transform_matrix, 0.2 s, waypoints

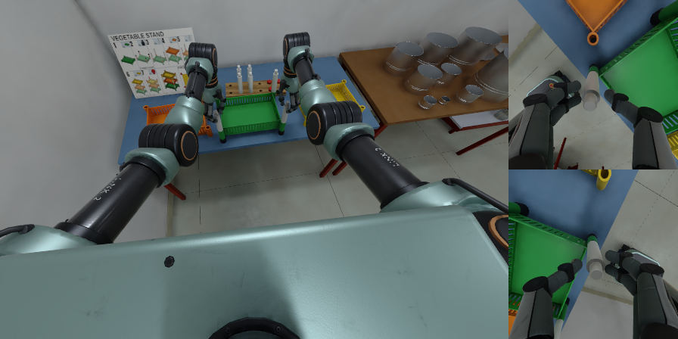R 684 -210 184, -3 -3 -100, -87 -49 4, 32, tips 0 -25 145, 12 25 146, -12 25 146. L 664 92 184, -2 2 -100, 79 -62 -3, 33, tips 0 25 145, 12 -26 146, -12 -25 146. Base. Camera 118 -7 724, 45 -5 -89, -11 -99 0
right matrix: 0.493 -0.869 -0.030 0.684 -0.870 -0.492 -0.033 -0.210 0.014 0.043 -0.999 0.184; gripper: 0.032; thumb: 0.000 -0.025 0.145; index: 0.012 0.025 0.146; middle: -0.012 0.025 0.146
left matrix: 0.618 0.786 -0.018 0.664 0.786 -0.618 0.022 0.092 0.006 -0.027 -1.000 0.184; gripper: 0.033; thumb: 0.000 0.025 0.145; index: 0.012 -0.026 0.146; middle: -0.012 -0.025 0.146
base: 0.000 0.000 0.000

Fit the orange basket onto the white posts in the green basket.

right matrix: 0.493 -0.869 -0.031 0.683 -0.870 -0.493 -0.033 -0.209 0.014 0.043 -0.999 0.189; gripper: 0.035; thumb: 0.000 -0.026 0.145; index: 0.012 0.025 0.147; middle: -0.012 0.026 0.147
left matrix: 0.619 0.786 -0.018 0.664 0.786 -0.618 0.022 0.093 0.006 -0.027 -1.000 0.187; gripper: 0.036; thumb: 0.000 0.026 0.145; middle: -0.012 -0.027 0.146
